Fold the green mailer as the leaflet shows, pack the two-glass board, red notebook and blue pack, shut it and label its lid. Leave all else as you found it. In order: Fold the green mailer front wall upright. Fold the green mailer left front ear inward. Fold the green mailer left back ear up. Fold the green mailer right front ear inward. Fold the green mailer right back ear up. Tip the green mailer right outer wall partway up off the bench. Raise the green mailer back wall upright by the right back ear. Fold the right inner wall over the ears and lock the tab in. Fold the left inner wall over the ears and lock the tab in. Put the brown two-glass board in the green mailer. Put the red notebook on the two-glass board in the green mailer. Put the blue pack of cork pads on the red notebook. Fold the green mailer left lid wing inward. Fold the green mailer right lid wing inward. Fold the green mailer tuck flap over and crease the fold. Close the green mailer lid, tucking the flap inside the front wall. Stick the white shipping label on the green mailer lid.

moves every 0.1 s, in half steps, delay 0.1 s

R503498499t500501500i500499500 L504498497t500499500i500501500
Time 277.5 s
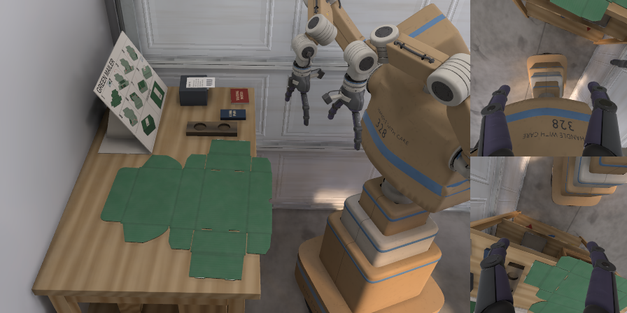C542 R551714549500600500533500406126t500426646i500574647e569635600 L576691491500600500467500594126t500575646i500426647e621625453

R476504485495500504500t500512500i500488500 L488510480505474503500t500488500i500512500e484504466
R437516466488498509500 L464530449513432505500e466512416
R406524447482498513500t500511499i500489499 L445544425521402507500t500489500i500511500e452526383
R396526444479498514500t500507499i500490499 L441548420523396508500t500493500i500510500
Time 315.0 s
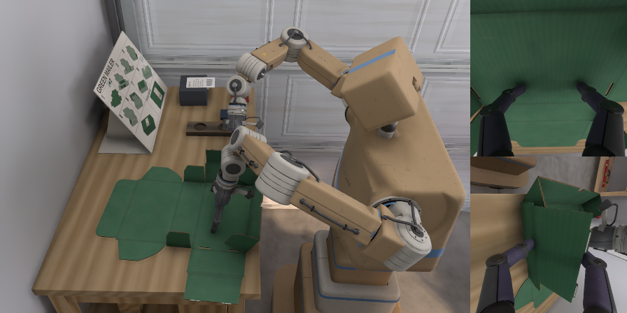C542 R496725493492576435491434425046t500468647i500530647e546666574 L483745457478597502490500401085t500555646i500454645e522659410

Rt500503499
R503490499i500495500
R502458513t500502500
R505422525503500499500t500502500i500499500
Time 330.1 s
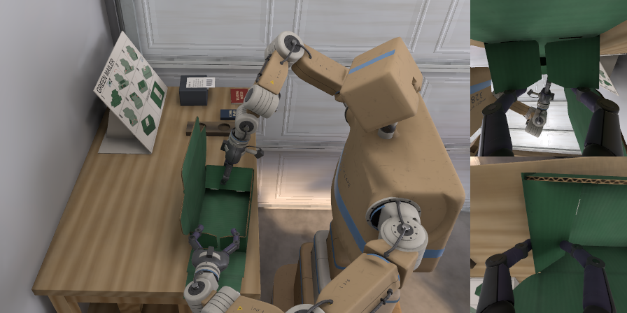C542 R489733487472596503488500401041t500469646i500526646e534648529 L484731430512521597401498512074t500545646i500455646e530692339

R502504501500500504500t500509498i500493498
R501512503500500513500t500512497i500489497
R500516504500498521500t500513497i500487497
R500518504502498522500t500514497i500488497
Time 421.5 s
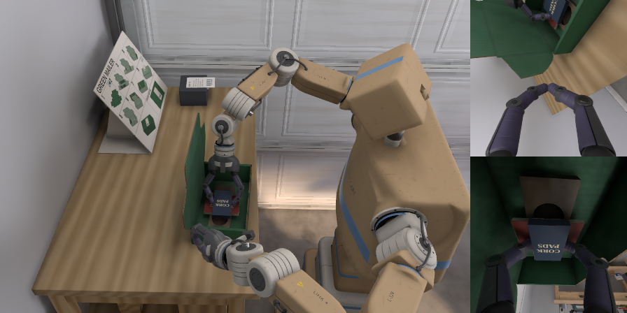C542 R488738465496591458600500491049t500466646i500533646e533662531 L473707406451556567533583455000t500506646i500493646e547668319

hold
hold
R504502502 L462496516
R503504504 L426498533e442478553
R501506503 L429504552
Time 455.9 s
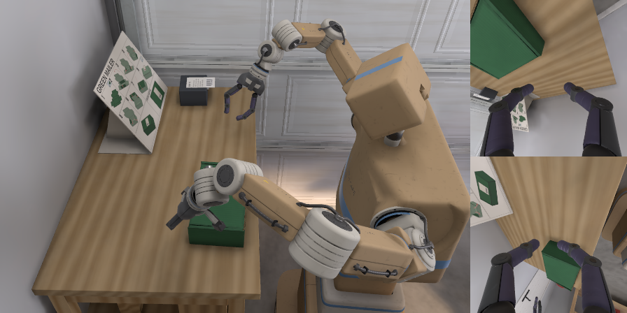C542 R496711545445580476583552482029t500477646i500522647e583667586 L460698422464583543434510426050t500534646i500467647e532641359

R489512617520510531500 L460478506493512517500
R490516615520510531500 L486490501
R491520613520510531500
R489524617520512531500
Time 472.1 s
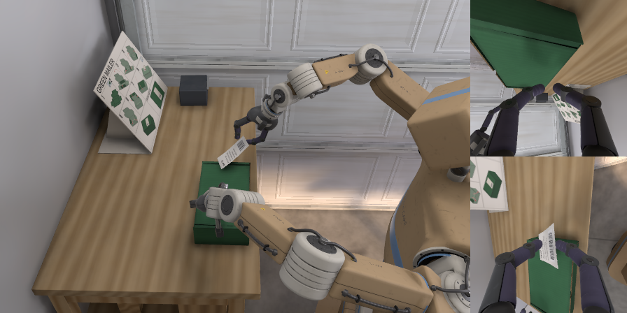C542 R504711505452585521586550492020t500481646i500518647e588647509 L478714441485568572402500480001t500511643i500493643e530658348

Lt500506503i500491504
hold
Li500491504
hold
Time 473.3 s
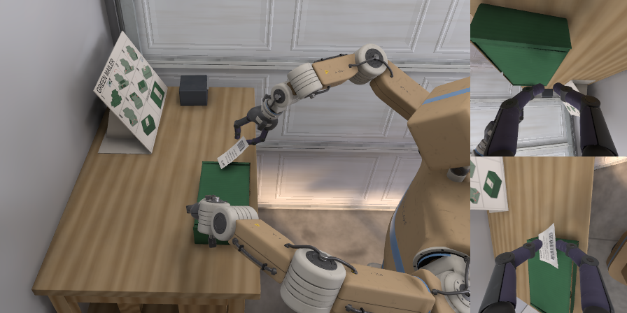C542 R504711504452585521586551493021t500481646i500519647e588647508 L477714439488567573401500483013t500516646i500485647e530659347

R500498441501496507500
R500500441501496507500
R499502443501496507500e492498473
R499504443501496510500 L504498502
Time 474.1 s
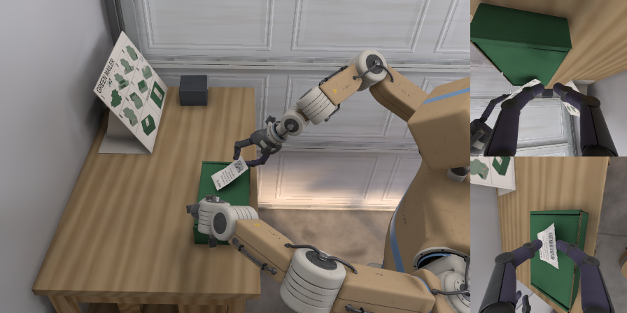C542 R502714480440577521579562497021t500481646i500519647e585647498 L478714439488567573401500483014t500516646i500485647e530659347

R498514444499500511500
R499512447499500511500
R501506469
R503502490
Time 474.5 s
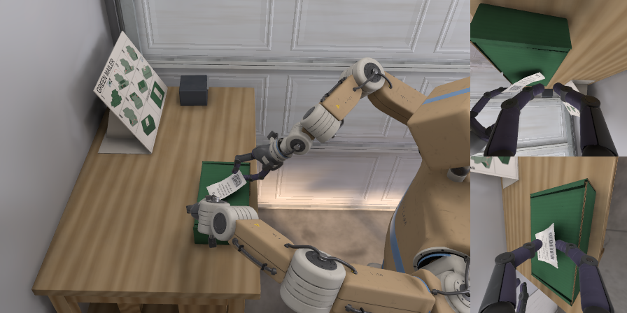C542 R501716470435573521574567496020t500481646i500518647e582649492 L478714439488567573401500483014t500516646i500485647e530659347

hold
hold
Ri500500499
hold
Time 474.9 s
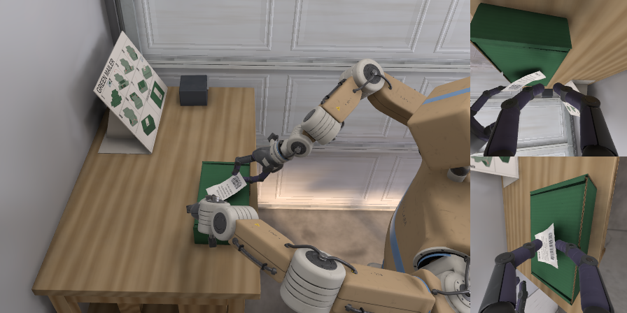C542 R501717470435573521574567496019t500481646i500518647e582649492 L478714439488567573401500483014t500516646i500485647e530659347

R505498503
R506498506
Ri500501500
hold
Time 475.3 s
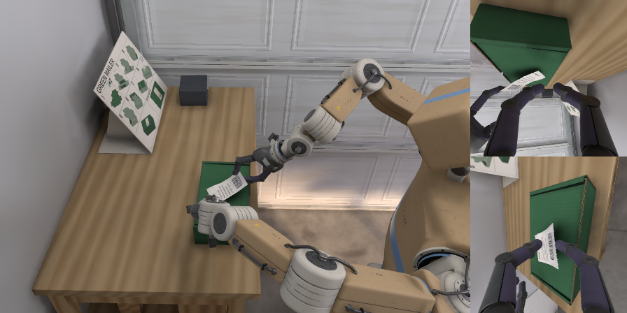C542 R502717470435573520574567496020t500481646i500518646e583649493 L478714439488567573401500483014t500516646i500485647e530659347

hold
hold
B500501499
Ri500500501 B500508492
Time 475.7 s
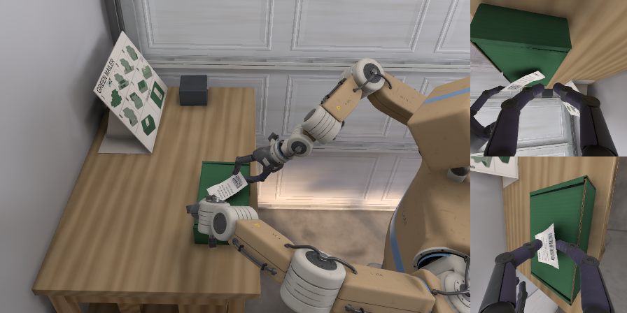C542 R502717470435573521574567496020t500481646i500518646e583649493 L478714439488567573401500483014t500516646i500485647e530659347

B500521480
B501535467
R501498494502500501500 B502547455
B503555447
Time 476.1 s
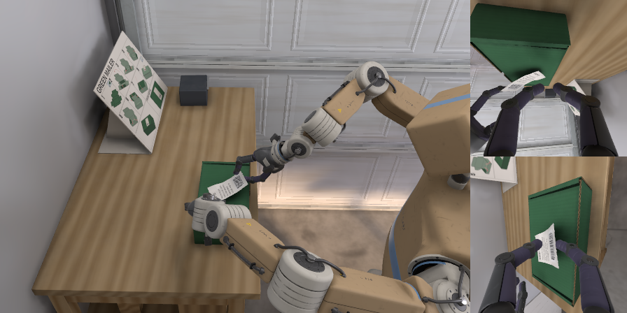C542 R502717469437573526574567490020t500481646i500518647e584649485 L475714440494567574400500492014t500516646i500485647e519659344

B504562441
B504566437
Ri500499499 B504564439
B503559443
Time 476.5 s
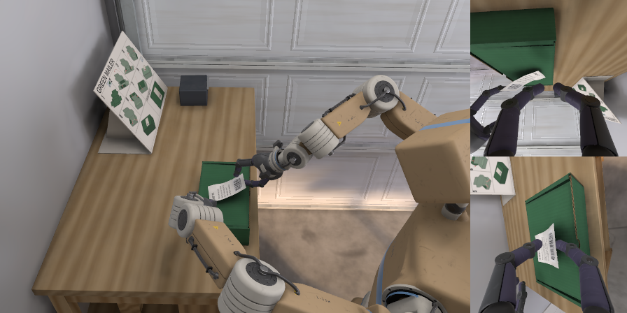C542 R502717467442573537571567478020t500481646i500518647e586649468 L471714442507567574400500509014t500516646i500485647e498659341

B503553449
B502543459
B501529473
R507496504i500501500 B500516485
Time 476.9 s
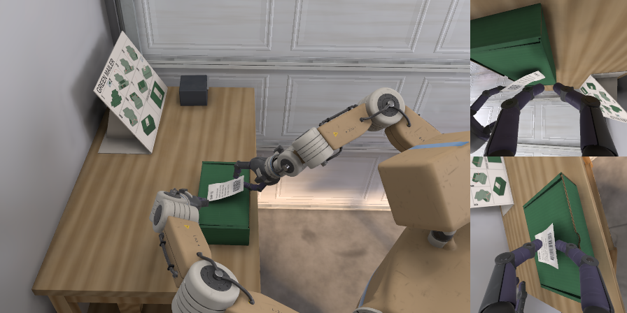C542 R502717465447573544568567469019t500481646i500517646e586649457 L468714445516567573402500521014t500516646i500485647e482659341

hold
hold
hold
hold
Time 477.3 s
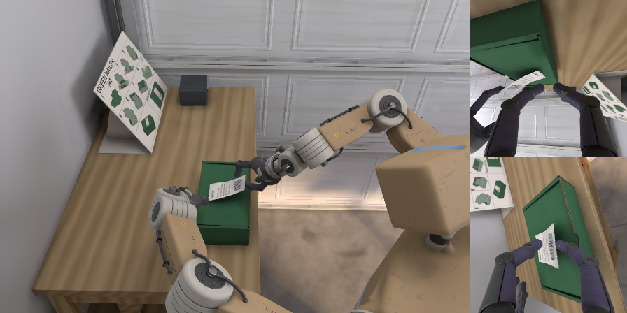C542 R502717466448573544567567469020t500481646i500518646e586649456 L468714446516567573402500522014t500516646i500485647e481659341

hold
Ri500500501
hold
hold
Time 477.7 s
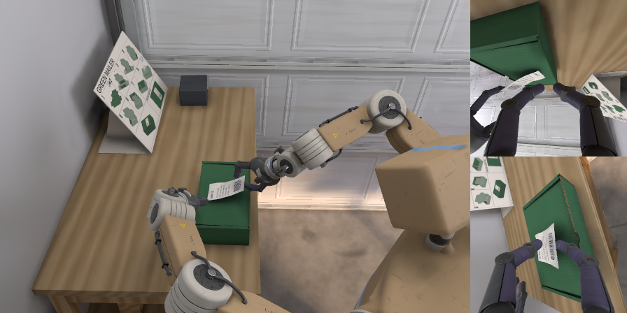C542 R502717465448573544567567469020t500481646i500518647e585649455 L468714445516567573402500522014t500516646i500485647e481659341

hold
R500506500515498501500 L525506520500486500500
R496516500527494501500 L547516543500472500500
R495522497524494502500i500500499 L563522556500466500500
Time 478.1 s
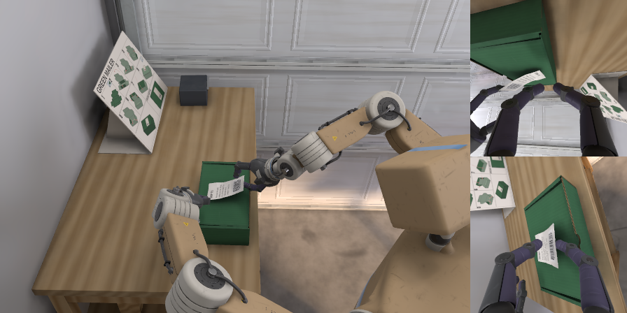C542 R501718466447569549568570476020t500481646i500518647e583650453 L472716450510567574401500513014t500516646i500485647e482659343

R496520498512498504500 L557522555499468502500
R500510500 L541522550499478502500
R502502501501500503500 L528522545500488500500
R503498499 L518520539
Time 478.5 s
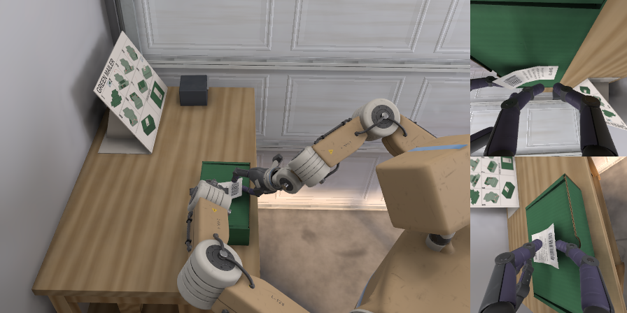C542 R500721466445565552567572481020t500481646i500518646e581652451 L480721460497567574400500496014t500516646i500485647e486660353

L514518533
L509510521
hold
hold
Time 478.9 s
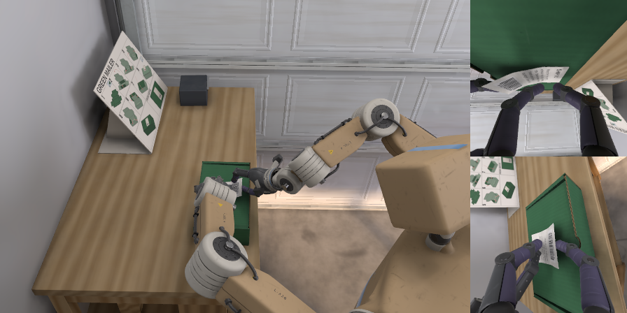C542 R500721466445565552567572481020t500481646i500518646e581652451 L481724465497567574400500496014t500516646i500485647e488663358

hold
hold
Ri500500501 L501508498
L501520498
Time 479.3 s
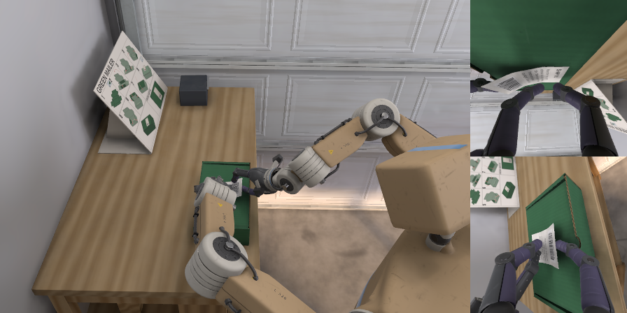C542 R500721466445565552567572481020t500481646i500518646e581652452 L481724465497567574400500496014t500516646i500485647e488663358

L503524499
L503520499e502510508
Ri500499500 L504512497
R504498500
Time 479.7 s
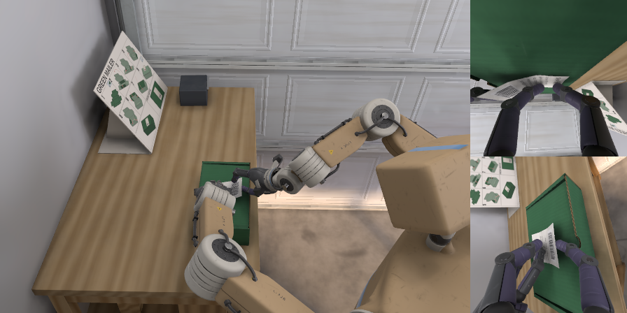C542 R500721465445565552566572481020t500481646i500518647e581652452 L481727465497566575400500496013t500515645i500485647e488664358

R511498501i500499499 Lt500501501
R520496501
R526496503 Lt500502502
R529494502i500501499 Lt500504502
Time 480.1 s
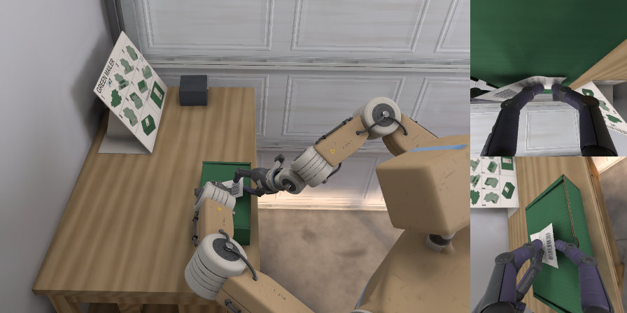C542 R503721466444565552566572481019t500481646i500517647e583652453 L482727465497566575400500497011t500512645i500484647e488664358

R530494503 Lt500506503
R529494502501500498500i500502499 L499510497497498501500t500507503
R518496501i500501500 Lt500508503i500503499
R506498501 Lt500509503
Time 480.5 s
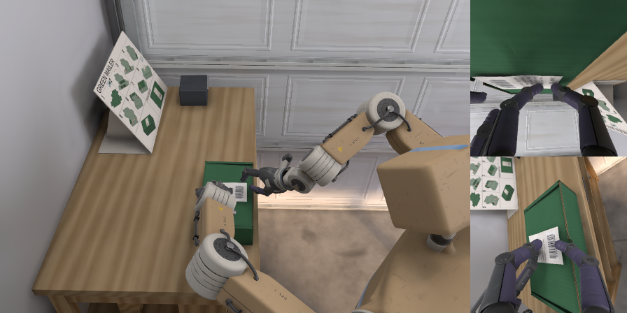C542 R507721466445565552567572481020t500481646i500518646e585650455 L482727465497566575400500496011t500512645i500484647e488664359

Lt500509503
Lt500510503
Lt500511503i500499500
Lt500512503
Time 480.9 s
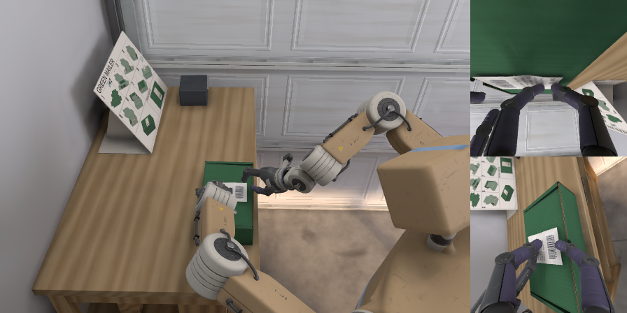C542 R507721466445565552567572481020t500481646i500518646e585650455 L482727465497566575400500496010t500512645i500486646e488664359

Lt500512504
R501498498 L497510496t500512504
Lt500512504
Lt500512504
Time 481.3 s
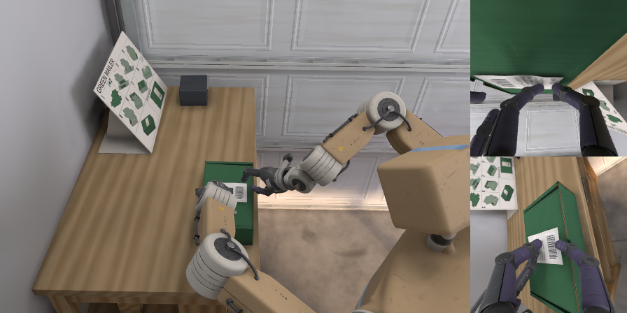C542 R507721466445565552567572481020t500481646i500518646e585650455 L482727465497566575400499496012t500514645i500485646e488664359

Lt500513504
hold
R504494514t500488500i500512500 L497498496t500519503i500495500
R510488540t500476500i500524500 L497476496t500520503
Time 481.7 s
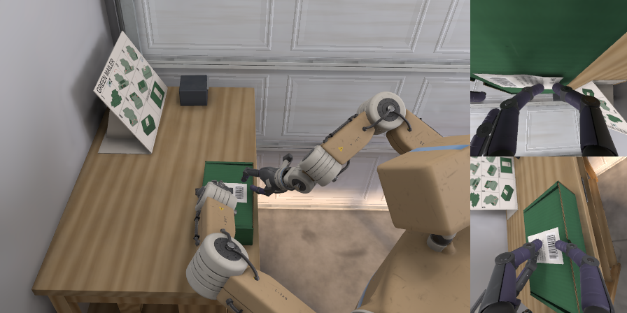C542 R508721467445565552567572481024t500479646i500520646e585650456 L482727465497566575400499496019t500519647i500484646e488664359

R516484563t500477500i500523500 L510468499t500516501
R519480574 L530476500t500499499
R516474581 L535498498t500489498
R506468590 L522516498t500488498
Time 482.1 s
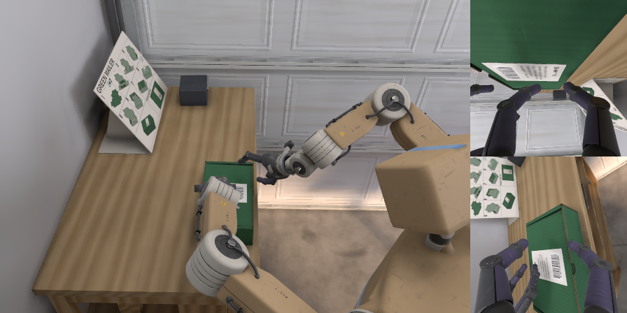C542 R510718481445565552567572481069t500457646i500542646e593649465 L485723465497567574400500496032t500529647i500480646e489661358

R500466598 L507524499t500492499
R499464599e531502530 L501524498
R502464598e525502525 L501514498
R502462598
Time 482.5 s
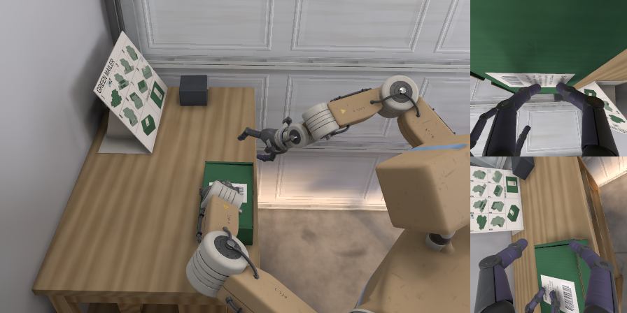C542 R509711502445565552567572481070t500456646i500543646e600649472 L486727465496566575400499496024t500521646i500480646e488664359

R500472577 L502498496
R501484537 L502478496
L511468497
R503494495 L528474495
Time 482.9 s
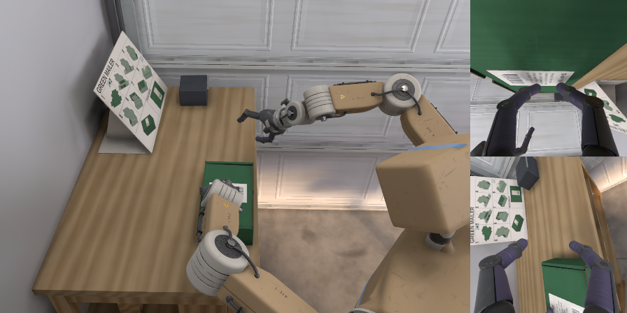C542 R509707513445565552567572481070t500456646i500543646e602649474 L486724465497567574400500496024t500521646i500480646e489661358

L541490495
R501498498 L546498495
L536506497
L520516497
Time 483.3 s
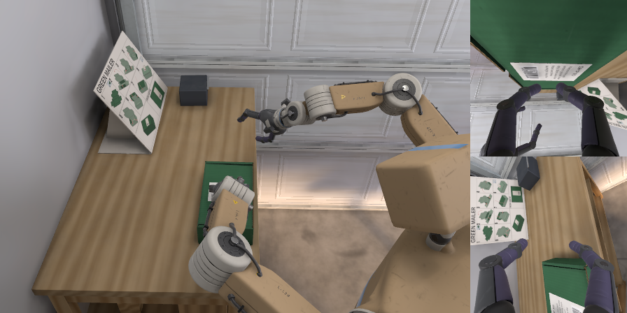C542 R509707513445565552567572481070t500456646i500543646e602650474 L494724465496567574400500496024t500521646i500480646e490660359

L505524498
L501522498
L501514498e502508508
hold
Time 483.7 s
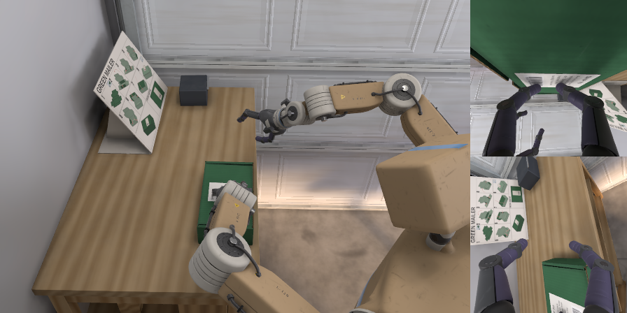C542 R509707512445565552567572481070t500456646i500543646e602650474 L495727465496566575400499496024t500520646i500480646e490662360

L502496496
L502476496
L511466497
L527474496
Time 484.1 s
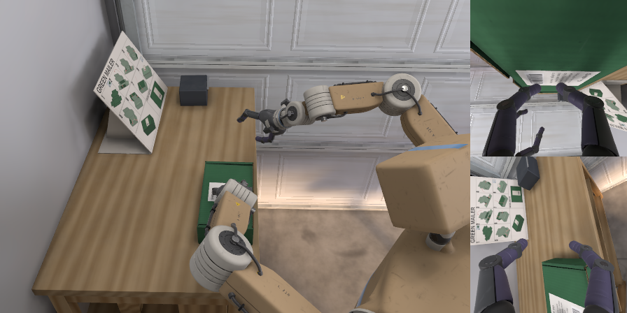C542 R509708513445565552567572481070t500456646i500543646e602650474 L495724465497567574400500496024t500521646i500480646e490660359

L534498496
L520516497
L505524498
L499522497
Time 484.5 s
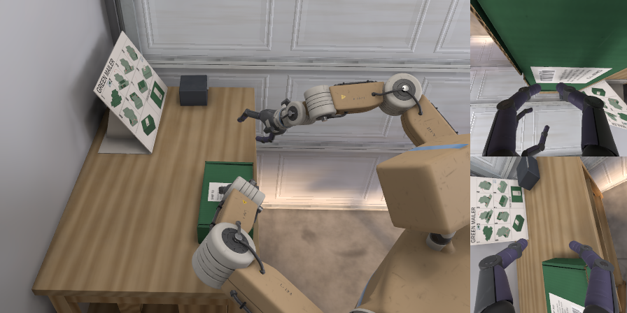C542 R509707513445565552567572481070t500456646i500543646e602650474 L499726465497567574400500496024t500521646i500480646e491660361

L501514498
hold
L502494496
L502474496
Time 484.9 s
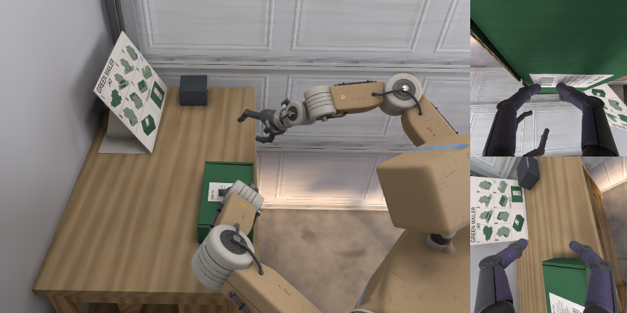C542 R509707512445565552567572481070t500456646i500543646e602650474 L499727465496567574400499496024t500521646i500480646e491661361

L500452484
L497442455e492460460
L495446429500498500500
L493454412500496500500
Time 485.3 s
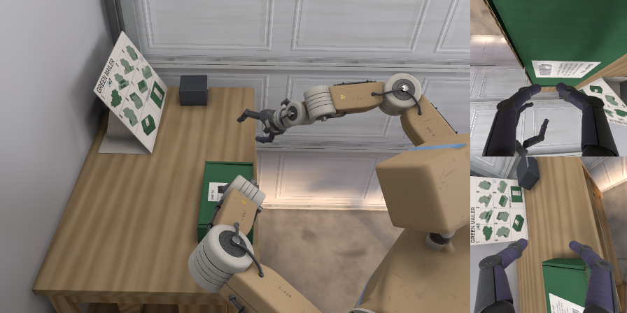C542 R509707512445565552567572481070t500456646i500543646e602650474 L499718457496567574400499495024t500521646i500480646e489654353

L492462405498494499500
L493468403498492499500
L494468401498492499500e488474416
L493468399500492500500e493476412
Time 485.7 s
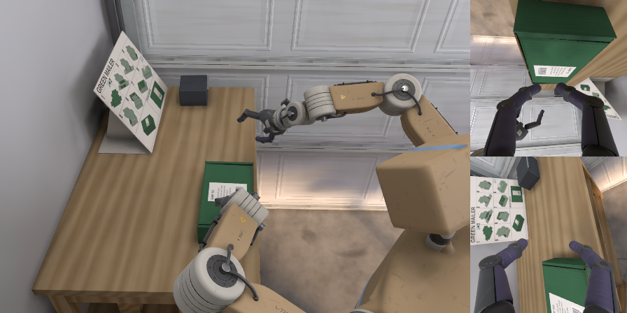C542 R509707512445565552567572481070t500456646i500543646e602650474 L497711438492567574401500490024t500521646i500480646e485648335

L492470400500490500500
L492470400498490499500
L494476422498494499500
L499486459
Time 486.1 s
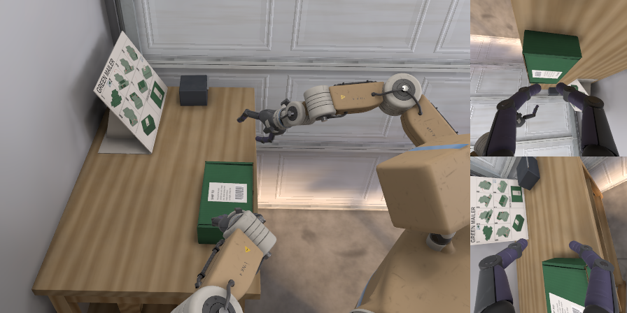C542 R509707512445565552567572481070t500456646i500543646e602650474 L495705419488566574401500484024t500521646i500480646e485645317

L501496489
L502498501
hold
hold
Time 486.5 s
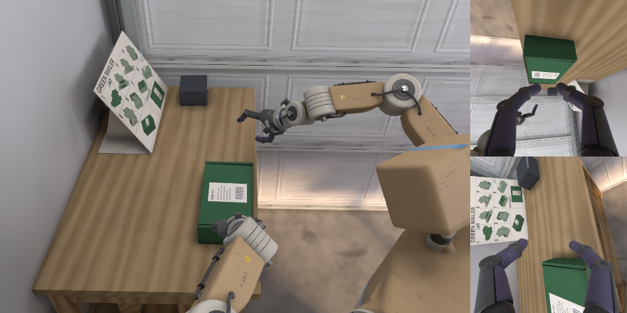C542 R509707512445565552567572481070t500456646i500543646e602650474 L495705418488567573401500484024t500521646i500480646e485645315

hold
hold
hold
hold
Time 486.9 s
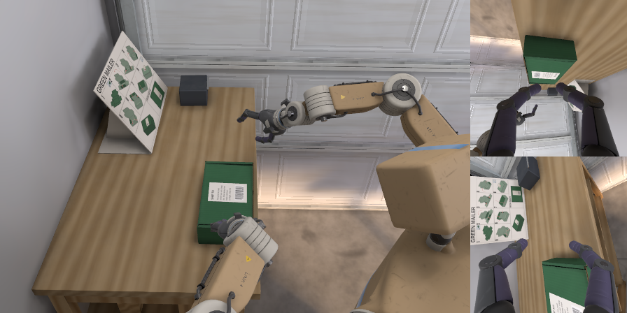C542 R509707512445565552567572481070t500456646i500543646e602650474 L495705417488567573401500484024t500521646i500480646e485645315

hold
hold
hold
hold
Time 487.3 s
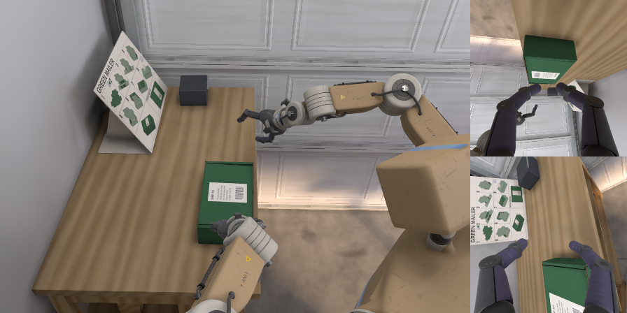C542 R509707512445565552567572481070t500456646i500543646e602650474 L495705417488567573401500484024t500521646i500480646e485645315

done
